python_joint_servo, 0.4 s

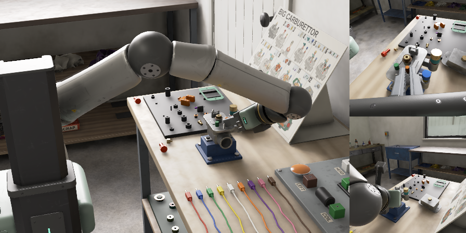R joints 127 52 32 76 20 99 -132, 1 -496 961, 75 44 -50, 50 -86 0, 7. Torso joints 463. Camera -1285 -23 1649, 87 -22 -44, -26 -96 -3
arm.servo_j([2.225, 0.905, 0.550, 1.321, 0.344, 1.724, -2.301])
arm.gripper.move(0.007)
torso.move(0.463)

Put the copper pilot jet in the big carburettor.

arm.servo_j([2.227, 0.903, 0.552, 1.321, 0.347, 1.725, -2.304])
arm.gripper.move(0.013)
